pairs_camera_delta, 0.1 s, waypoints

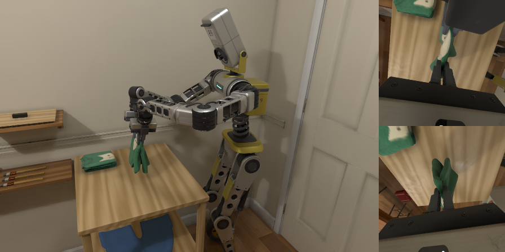R -261 46 1241, -4 99 14, 90 -2 43, 8. L -228 73 1172, -24 80 55, 91 -2 42, 6. Base. Camera 1488, 2 -93 -36

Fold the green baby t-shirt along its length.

R: position x=+22 y=+16 z=-13 rotation rx=+0.5 ry=+0.6 rz=-1.5 grip=+1 | L: position x=+22 y=+17 z=-13 rotation rx=+1.1 ry=+1.5 rz=-3.8 grip=-2 | base forward=+0 left=+0 turn_left=+0.0
